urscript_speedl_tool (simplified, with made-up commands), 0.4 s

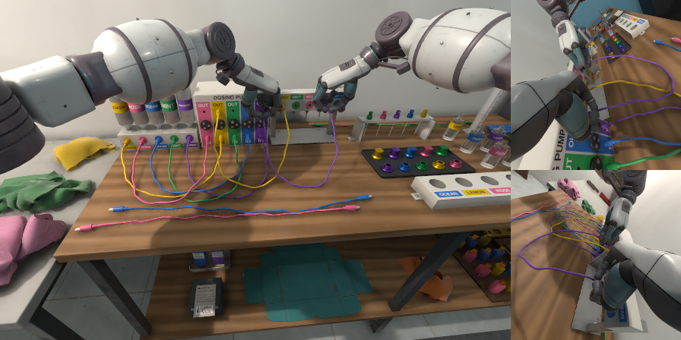R 226 310 695, -8 98 17, -100 -8 2, 0, tips 25 47 133, 28 68 135, 9 54 88. L 24 320 678, 4 98 19, -96 9 -25, 0, tips 24 -48 134, 28 -66 135, 9 -54 88. Base. Head -5 38. Camera 1248, 0 62 79, 100 0 0

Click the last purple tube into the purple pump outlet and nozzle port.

right: speedl(in_tool([-0.004, -0.001, 0.001, 0.00, 0.00, 0.00]), a=5)
right: rq_move(255)
right: set_thumb([0.000, 0.000, 0.000])
right: set_index([0.000, 0.000, 0.000])
right: set_middle([0.000, 0.000, 0.000])
left: speedl(in_tool([-0.002, 0.000, 0.001, 0.00, 0.00, 0.00]), a=5)
left: rq_move(254)
left: set_thumb([0.000, 0.000, 0.000])
left: set_index([0.000, 0.000, 0.000])
left: set_middle([0.000, 0.000, 0.003])
set_base([0.000, 0.000, 0.000])
set_head([0.00, 0.00])
